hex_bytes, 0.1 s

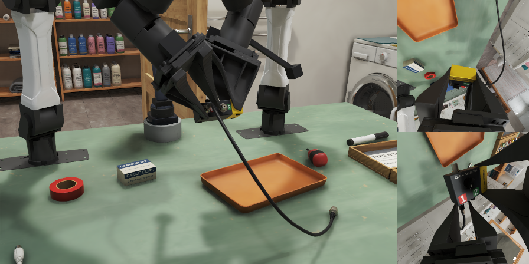R 19 186 597, 70 68 -22, 69 -56 45, 24. L 65 197 645, -34 78 -52, 19 -49 -85, 50. Camera 384, 0 35 94, 100 -1 0

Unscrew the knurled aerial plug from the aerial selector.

800800800800800800BCD800800800800800800787
